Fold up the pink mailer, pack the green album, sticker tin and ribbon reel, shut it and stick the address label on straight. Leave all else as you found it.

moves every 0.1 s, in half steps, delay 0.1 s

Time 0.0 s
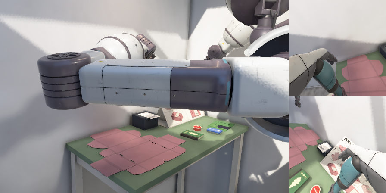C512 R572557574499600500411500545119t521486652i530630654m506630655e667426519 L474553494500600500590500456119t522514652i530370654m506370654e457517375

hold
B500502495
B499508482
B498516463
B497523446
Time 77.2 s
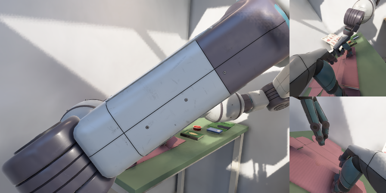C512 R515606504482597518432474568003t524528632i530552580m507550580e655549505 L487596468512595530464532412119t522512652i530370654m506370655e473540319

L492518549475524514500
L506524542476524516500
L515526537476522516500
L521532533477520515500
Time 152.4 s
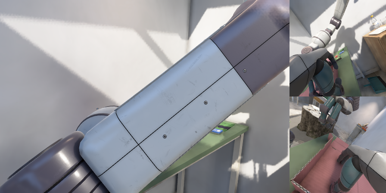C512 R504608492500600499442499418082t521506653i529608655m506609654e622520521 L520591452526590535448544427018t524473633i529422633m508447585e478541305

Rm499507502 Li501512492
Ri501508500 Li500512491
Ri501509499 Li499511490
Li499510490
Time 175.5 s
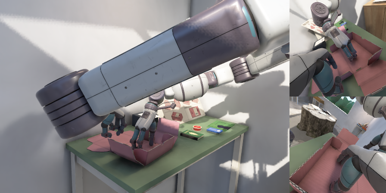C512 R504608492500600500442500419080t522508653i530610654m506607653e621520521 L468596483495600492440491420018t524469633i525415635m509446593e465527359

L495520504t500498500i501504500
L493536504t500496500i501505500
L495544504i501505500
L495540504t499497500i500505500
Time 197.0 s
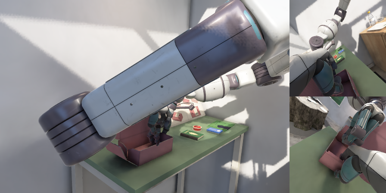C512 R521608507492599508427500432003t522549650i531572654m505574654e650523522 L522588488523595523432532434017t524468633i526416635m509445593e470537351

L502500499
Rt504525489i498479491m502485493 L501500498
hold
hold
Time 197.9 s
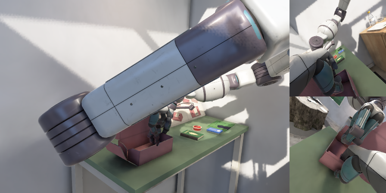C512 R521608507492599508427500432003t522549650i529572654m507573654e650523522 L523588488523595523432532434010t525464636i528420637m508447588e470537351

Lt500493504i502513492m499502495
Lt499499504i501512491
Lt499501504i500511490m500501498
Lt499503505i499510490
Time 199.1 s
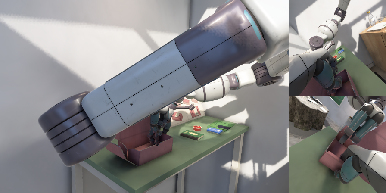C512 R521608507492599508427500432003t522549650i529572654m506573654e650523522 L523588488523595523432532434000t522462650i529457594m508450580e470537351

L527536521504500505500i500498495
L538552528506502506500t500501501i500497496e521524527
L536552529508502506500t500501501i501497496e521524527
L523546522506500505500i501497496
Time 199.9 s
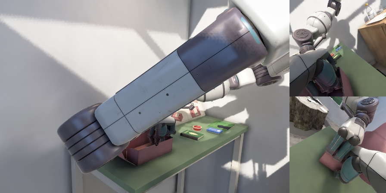C512 R521608507492599508427500432003t522549651i529572654m506573654e650523522 L530604494519595527431532436000t522465652i530450581m508450580e476544357

L498522501t499501500
L498526499t500501500m500500502
L497530497m500501503
L497534497t500501500m500501505
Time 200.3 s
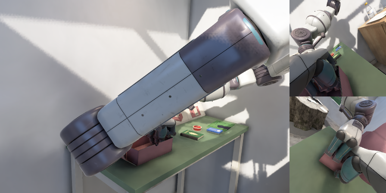C512 R521608507492599509426500432003t522549651i529572654m506573654e649523522 L531605494518594528430533436000t522465651i530448580m508450578e477545357

L497536497t500501500m500502506
L497538497i501501499m500502507
Lm500502507
hold
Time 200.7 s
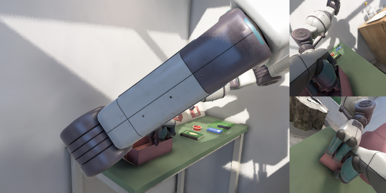C512 R521608507492599508426500432003t521549651i529572654m506573654e649523522 L530605494518594529431533436000t522466651i530448579m508450580e477546356

hold
Li499500501m500501504
Rt505524490m501484491 Lt500518501
Lt500506500m500501502
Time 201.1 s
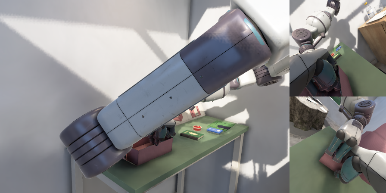C512 R521608507492599508426500432003t521549651i529572654m506573654e649523522 L530605494518594529431533436000t522467651i530449579m508451580e477546356

Lt501480497i500499500
Lt501469496
Lt502470495m500499500
Lt504473492m500499501
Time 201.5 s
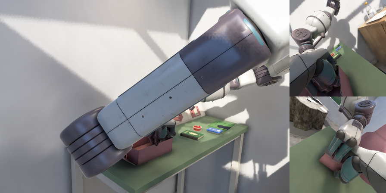C512 R521608507492599508426500432003t521549651i529572653m506573653e649523522 L530605494518594529430533436000t522455650i530448580m508450579e477546356

Lt504471491m500501501
Lt504471490i500501500m500504501
Lt503472490m500507499
Lm500508497
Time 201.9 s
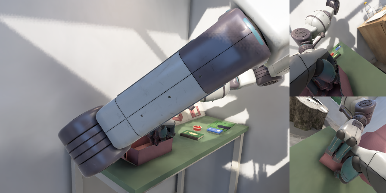C512 R521608507492599509426500432003t521549651i529572653m506573653e649523522 L529605493517594529430532436000t523449651i530448580m508448581e476545356

Lm500508497
Lm500507496
hold
hold
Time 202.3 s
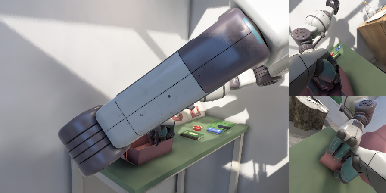C512 R521608507492599509426500432003t521549651i529572653m506573653e649523522 L529605493517594528430532436000t524449652i530448580m508453581e476545356

Rt504517494i500483493m500487493
Rt504511497i500487495m500489494
Rt503506499i501492497m500492496
Rt502503499i501495498m500495497
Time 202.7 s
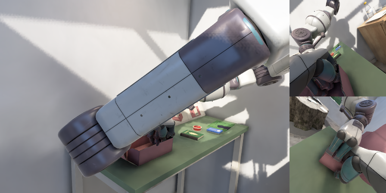C512 R521608506492599509427500432004t521547651i529571653m506572653e649523522 L529605494517594529430532436000t524448652i530448580m508454581e476545356

Rt502502500i501497499m500497499 L507536502497500497500
Rt501501500i500499500m500498500
Rt501501500i499500500m500499500
Rt501501500
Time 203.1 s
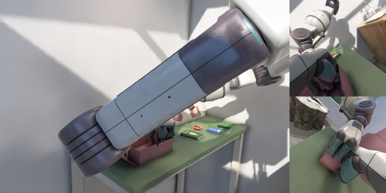C512 R521608506492599509427500432007t522545652i530572654m506572653e649523522 L529605494517594529430532437000t524447652i530448580m508455580e477545356

R499504504500500500500i500499500m500498500
hold
Rt500501500
L507534502
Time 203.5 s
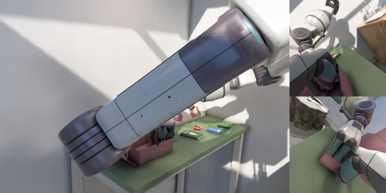C512 R521608506492599509427500432007t522545653i530572654m506573654e650523522 L529605494517594529430532436000t524447652i530448580m508455580e477545356

Lt497474488m500494500
L507536502t493474487m500493502
L507540502m500492502
L507540502t493478489m500496500
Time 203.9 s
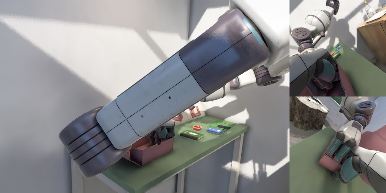C512 R521608507492599509427500432008t521543653i530571654m506572654e650523522 L529606494517594529430532436000t520440649i530448580m508447582e477546356

Lt495481490m499502497
L504538501t496482491m499508497
hold
hold
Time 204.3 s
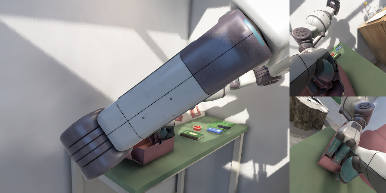C512 R521608506492599509427500432008t521543653i530571654m506572654e650523522 L529606494518594530431534436000t518439648i530447580m508447583e477546356

L507540502
Rt501504499 Lt505489496m500502497
Lt504534508m500504494
Lt510531507
Lt513531506m500505494
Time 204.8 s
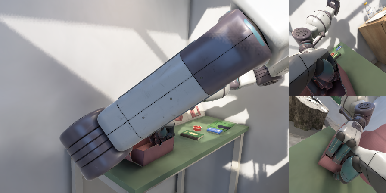C512 R521608506492599509427500432008t521543653i530571654m506572654e650523522 L530606494518594530430534437000t520444651i530448580m508449582e477546356

Lt499522501m500504495
Lt491515499i500499500
Lt487508498m499500499
Lt489508497m499497501
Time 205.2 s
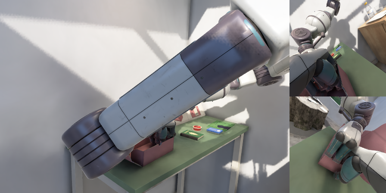C512 R521608506492599509427500432007t521544653i530571654m506572654e650523522 L531606495518594530430534437007t526477656i530448580m508453578e478547357

Lt489505497m499495503
Lt494504498m500495504
Lt502503500i500501500m500497505
Lt509505501m501501504
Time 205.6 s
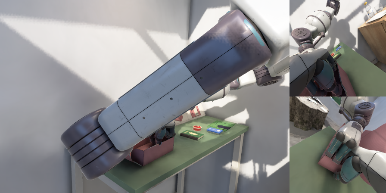C512 R521608506492599509427500432008t521543653i530571654m506572654e650523522 L530606494518594530430534437017t512485653i530447580m507447580e478547356

Lt513508500i500502499m501505502
Lm501507499
Rt502508498i500498500 L504538499t511507500i500500499m500508497
Rt503520494i500491497m501494498 L501534498t510505500i500499500m500506495
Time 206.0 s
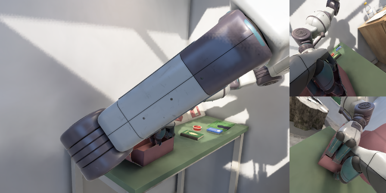C512 R521608506492599509427500432008t521543653i530571654m506572654e650523522 L530606494518594531430534437017t519487653i530449579m508451582e478547356

Rt505531487i500483493m501490495 L501526496t510504500i500498501m499502494
Rt506535484i499480491m501487494 L501506496
Ri499479491m500486494 L498484494e487484500
L493456492t500503499m500492503
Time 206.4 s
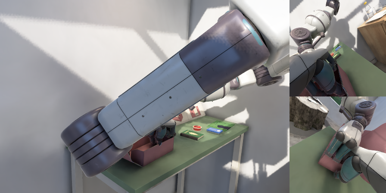C512 R521608507492599509427500432004t522547652i530569653m506572654e650523522 L530606495517594528430532436020t529491653i530447580m508454578e477546357

L488430487i500501500m500492504
Rt505534484 L475424472m500496504
L462428457496500499500m500501501
L443442450487500506500m500502500
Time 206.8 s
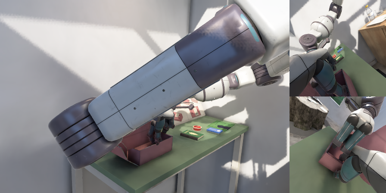C512 R521608507491599509427500432003t522547652i531569654m505571654e650523522 L527593492518594528430532436026t529494652i530448580m507448580e472540354

L429456451479500513500e458432479
L423466452472500517500m500501500e459428489
L422466451469498516500e464430492
L424468450469500516500e469436493
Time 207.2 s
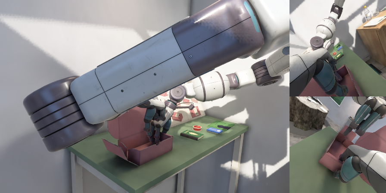C512 R521608507491599509427500432003t522547652i531569654m505571654e650523522 L514582482510598517429519433025t529494652i530448580m507450580e464527348

L430470455474500516500
L453482470483500512500
hold
hold
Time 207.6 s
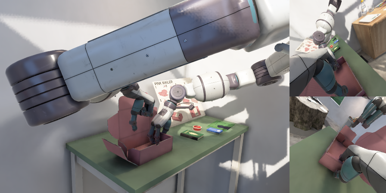C512 R521608507492599509427500432003t522547652i531569654m505571654e650523522 L500576473500600502428501430025t529495652i530448580m507450580e459516346

hold
hold
hold
R502504499
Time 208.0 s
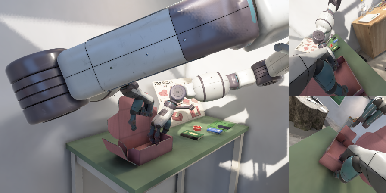C512 R521608507492599509427500432003t522547652i531569654m505571654e650523522 L500576472499600500428499430025t529494652i530448580m507450580e458516347

R502504501 L501506498
hold
hold
R502504499
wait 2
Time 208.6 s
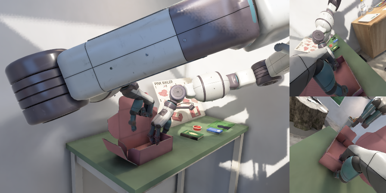C512 R521608507492599508427500432003t522547652i531569654m505571654e650523522 L500576472499600500428499430025t529494652i530448580m507450580e458516347

Lt500501500i500503506m500500501
Lt498504501i500506534m500501517
Lt496512501i500480565m499484552
Lt496515500i500432565m499442568
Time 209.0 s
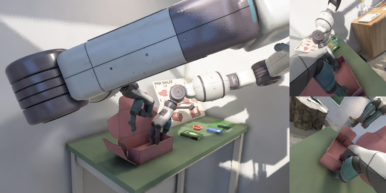C512 R521608507492599508427500432003t522547652i531569654m505571654e650523522 L500576472499600500428499430023t528496652i530454592m507451585e459516347

Lt496514499i500420534m498430550
Lt496508499i500445505m499446519
Li500479496m500473501
Li500494499m500485500
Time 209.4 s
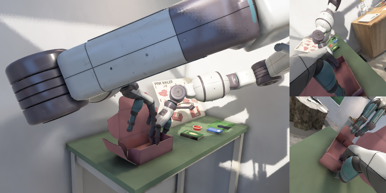C512 R521608507492599508427500432003t522547652i531569654m505571654e650523522 L500576472499600500428499430112t523513652i530376655m506385655e459516347

Li499500500m500497500
L474500489t500497501i500503500m500508500
L435500472500498500500t500493502i500507501m500512500
L405502456501496498500t500490501i500509500m500511500
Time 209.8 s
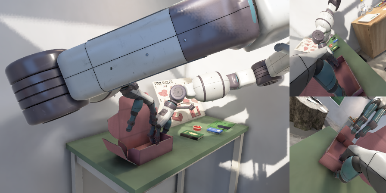C512 R521608507492599508426499432003t522547652i531569654m505571654e650523522 L498576471499600500428499431118t521513652i530373654m506376654e458516346

L398506447503496497500t500489500i500510500m500510500
L400512440508498498500t500490500i500510500m500510500e499490427
L407518434514500498500t500491500i500510500m500511500e502492418
L413526428518500497500t500490500i500510500m500505500e511498411
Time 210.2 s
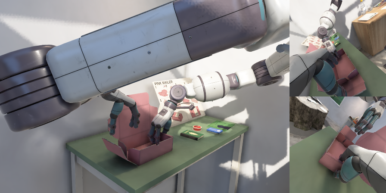C512 R521608507492599508426500432003t522547652i531569654m505571654e650523522 L479577462501600503430503429090t522500653i530387655m506391654e458514333

L416530423519500494500t500490500i500509500m500505500e515504412
L419530426523502493500t500491500i500504500e520508421
L425538433524502491500t500497500i500503500e521518433
L444544452526502484500t500497500
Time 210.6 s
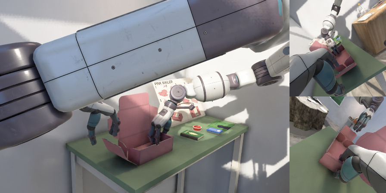C512 R521608507492599508426500432003t522547652i531569654m505571654e650523522 L462582447504598517429515431069t522488654i530398655m506398655e460515316

Rt504534484i498479490m502487493 L468552472527504477500i500503500m500501500
L489556491528504475500t500492499i500506499m500503499
L498556501528504475500t500501500i501500500m500500499
L510548514526504475500t500501500i500498500m500499500
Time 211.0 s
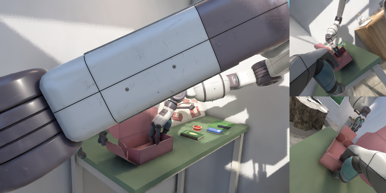C512 R521608507492599508427500432003t522547652i529569653m506571654e650523522 L454591441518592535432538437062t522484653i529401655m506400654e465524310

L523534527522504477500
L534522538519504482500i500499500e522546537
L539514540516504485500e519538534
L540510542514502485500e518536532
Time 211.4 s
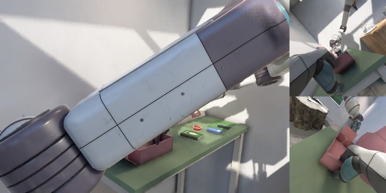C512 R521608507492599509427500432003t522547652i529569653m507571654e650523522 L458598446534580549438558447064t522484653i530400655m506399654e471536316

L542510542512502486500e519538534
R500504500 L539502540511502488500e517532528
L537492539510502491500e513522523
L534488538508502493500
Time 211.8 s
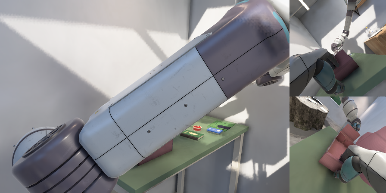C512 R521608507492599509427500432003t522547652i529569653m507570654e650523522 L467599454542572555443568454064t522484653i530400655m506399654e475543323

L534490538506502494500
L534494538505500494500e523532520
L534496536i500499500e524532518
L533500534
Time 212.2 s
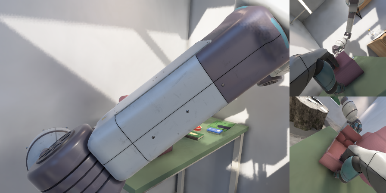C512 R521608507492599508427500432003t522547652i529569653m507571654e650523522 L474597462546567558446573458064t522484653i530400655m506399654e477547327

L531504532
L533512534502500499500
L531516532i500499500
L522514525502500499500i500499500
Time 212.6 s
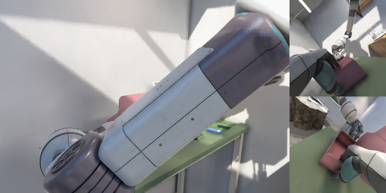C512 R521608507492599509427500432003t522547652i529569653m507570654e650523522 L481597468546566559446574459065t522484653i530399655m506399654e481551331

L512508513
hold
hold
L501502502499500502500
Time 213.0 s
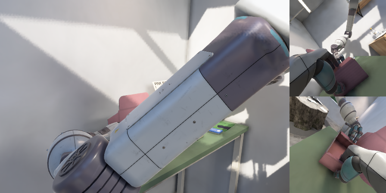C512 R521608507492599509427500432003t522547652i529569653m507570654e650523522 L484599471547566559447574459065t522484653i530398654m506399654e483554334

L506502506488500510500t500496500m500504500e481478493
L511502509479500519500t500495500m500505500e466462492
L509504510474498525500t500499500m500499500e462456491
L508508506477496526500t500494499i500504500m500499500e467458493
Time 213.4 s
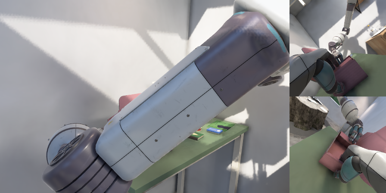C512 R521608507492599509427500432003t522547652i529569653m507570654e650523522 L485600472541575553441565453062t521483653i530398654m506402654e479550333

L506510505478496523500i500505500m500501500
L504506505479496521500
L503510503481496518500t500496500i500504500m500503500
L502508501481496518500t500496500i500504500m500503500
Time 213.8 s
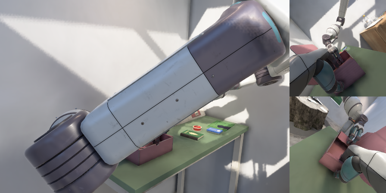C512 R521608507492599509427500432003t522547652i529569653m507570654e650523522 L486602473526587541433547442056t521479653i530402654m506403654e473542332

L501508502481498518500t500496500
L499506502482498518500t501496500i500503500m500502500
L500506500484498517500t500496500i500503500m500502500
L499506498484496517500i500503500m500503500e477464513
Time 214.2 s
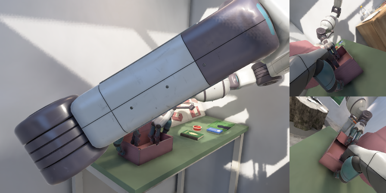C512 R521608507492599508427500432003t522547652i529569653m507570654e650523522 L485604472514594530429531436048t522474653i530405654m506406654e468535334

L500504500484496515500t500497500i500504500m500503500
L498506501482498516500t500497500m500503500
L501508502481498518500t500497500i500504500
L501506502479498521500t500497500m500502500
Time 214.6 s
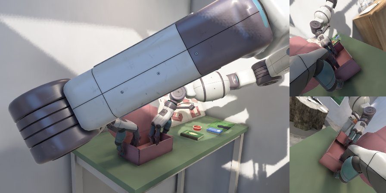C512 R521608507492599509427500432003t522547652i529569653m507570654e650523522 L485605472502598519428515432041t522471653i530408655m506409654e464529337

Ri500480491m500488494 L502506499476496524500t500497500i500504500m500503500
L500506500477496522500t500497500m500503500
Lt500497500i500504500m500503500
Lt500497500m500503500
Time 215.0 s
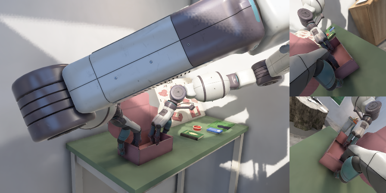C512 R521608507492599508427500432003t521547652i528569653m506571654e650523522 L484606471487599504429494429035t522467653i530412655m506413654e462523344

Lt500497499i500504499m500503500
R498500501 Lt500497499i500504499m500503500
Li500504499
hold
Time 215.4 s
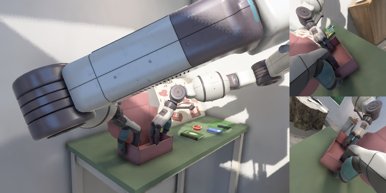C512 R521608507492599508427500432003t521547652i528570653m506571654e650523522 L484606471487599504429494430029t522464652i530414654m506415654e461523345

L500500500t500498500
Lt500497500i500504500m500502500
L500502500497500503500t500496499m500503499
L501502502487498512500t500495499i500505499m500504499
L499504504484496515500t500494499i500506499m500504499
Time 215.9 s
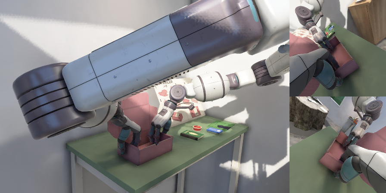C512 R521608507492599509427500432003t521547652i528570653m506571654e650523522 L484606471486599503429492430027t522463652i530415655m506416654e461523345

L496506501499500502500t500493499i500507499m500504499
R502502499 L494512495513502488500t501492498i500506499m500504499
L493518490516502485500t501490498i500507499m500504499
L493522490511500488500t501490497i500507498m500505499
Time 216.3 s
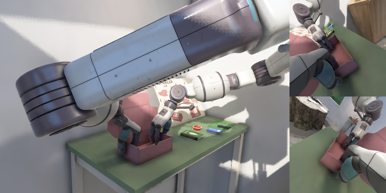C512 R521608507492599508427500432003t521547652i528570653m506571654e650523522 L484607472486599503430492429022t522461652i530418654m506418654e461523347

L494522495508502491500t501490498i500508498
L498518499505502494500t501491497i500507498m500504499
Lt501490497m500504499
L500508500502500499500t502489497i500507499m500504499
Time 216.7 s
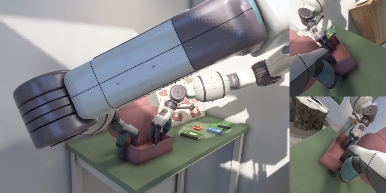C512 R521608507492599508427500432003t521547652i528570653m506571654e650523522 L483610471491599508429499430015t522457651i530422653m506422653e463526343

Lt502488497i500507498
Lt502487496i499508498m500504499
Lt502486496i499509498m500505499
Lt502485496
